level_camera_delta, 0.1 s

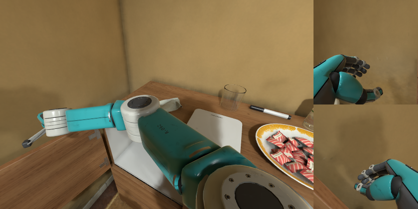R -345 299 322, -38 88 27, -69 -47 55, 4, tips 10 24 82, 14 38 83, 3 38 83, -8 38 80, -19 40 72. L -345 343 -133, -44 47 76, 87 44 23, 34, tips 10 -9 82, 14 -53 83, 2 -53 83, -8 -54 80, -18 -55 72. Head -60 33. Camera 1134, 0 55 84, 100 0 0

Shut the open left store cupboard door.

R480518514500500499501t500499500i500500500 L500500500500500500501t500500500i500500500m500500500r500500500l500500500
